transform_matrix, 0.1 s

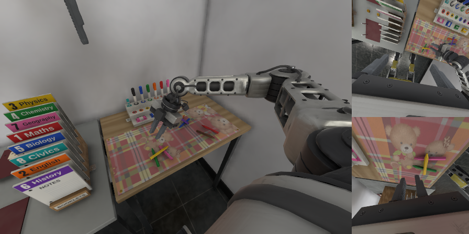R 438 -187 84, 10 49 -86, -95 -20 -23, 25. L 433 -11 420, 0 0 -100, 0 -100 0, 110. Base. Head -36 40. Camera 109 -50 459, 62 -45 -64, -58 -81 0
right matrix: 0.282 -0.954 0.102 0.438 -0.848 -0.198 0.492 -0.187 -0.449 -0.226 -0.864 0.084; gripper: 0.025
left matrix: 1.000 0.000 0.000 0.433 0.000 -1.000 0.000 -0.011 0.000 0.000 -1.000 0.420; gripper: 0.110
base: 0.000 0.000 0.000
head: -0.621 0.698

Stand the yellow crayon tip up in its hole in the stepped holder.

right matrix: 0.147 -0.989 -0.017 0.413 -0.819 -0.132 0.559 -0.185 -0.555 -0.068 -0.829 0.071
left matrix: 1.000 0.000 0.001 0.433 0.000 -1.000 0.000 -0.011 0.001 0.000 -1.000 0.420
head: -0.622 0.696
